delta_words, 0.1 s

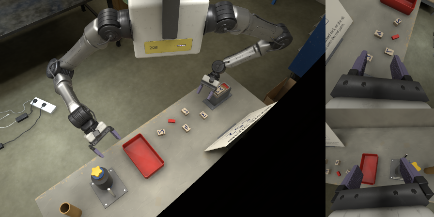R -228 933 388, 61 64 -47, -61 0 -80, 94. L 243 1085 769, -44 64 -63, -81 0 58, 60. Base. Camera 1251, 0 85 53, 100 0 0

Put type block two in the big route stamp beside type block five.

R right 0 L left 48 down 1 near 34 ccw 9 B500500500
